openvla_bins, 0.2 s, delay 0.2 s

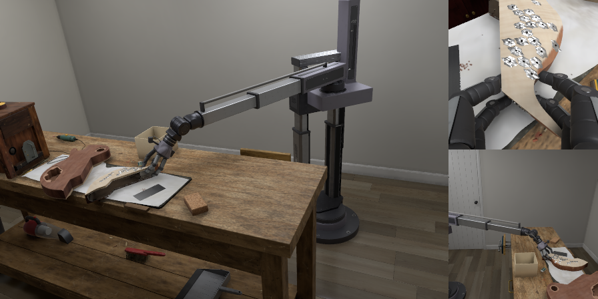R -341 93 1669, -58 81 4, -43 -35 83, 37, tips 18 -25 146, 18 28 146, -18 20 145, -18 -25 146. Camera 785, -10 -90 -42

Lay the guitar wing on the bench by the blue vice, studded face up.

126 118 123 129 128 127 43 128 128 128 128 128 128 128 128 128 128 128 128
